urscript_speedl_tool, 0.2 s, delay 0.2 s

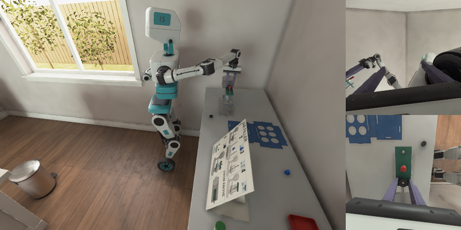R 436 609 1185, 0 100 0, -93 0 36, 37. L 71 495 1466, 39 -77 -50, -76 -58 29, 128. Base. Camera 823, -3 60 80, 100 6 0

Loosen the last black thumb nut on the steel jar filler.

speedl(in_tool([0.000, 0.000, 0.000, 0.01, 0.00, 0.02]), a=5) # right
rq_move(255) # right
speedl(in_tool([0.000, 0.000, 0.000, 0.00, 0.00, 0.00]), a=5) # left
rq_move(0) # left
set_base([0.000, 0.000, 0.00])
